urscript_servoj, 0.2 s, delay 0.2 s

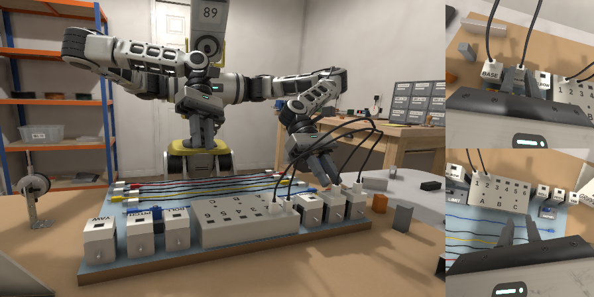R joints 107 31 -101 112 -110 78 57, 490 -81 178, 54 0 -84, 40 -88 25, 25. L joints 99 41 -115 106 -143 60 91, 586 189 109, 77 7 -64, 7 -100 -1, 22. Torso joints 312. Base. Camera 1002 -168 285, -94 25 -22, 25 97 3
servoj([1.8707, 0.5389, -1.7671, 1.9617, -1.9233, 1.3582, 0.9948]) # right
rq_move(198) # right
servoj([1.7317, 0.7221, -2.0125, 1.8426, -2.5028, 1.0462, 1.5924]) # left
rq_move(205) # left
set_torso([0.312])
set_base([0.000, 0.000, 0.0000])

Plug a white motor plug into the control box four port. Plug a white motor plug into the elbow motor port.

servoj([1.8788, 0.5644, -1.7818, 1.9411, -1.8386, 1.3797, 0.8102]) # right
servoj([1.8375, 0.7953, -2.0160, 2.0051, -2.3360, 1.1225, 1.4105]) # left
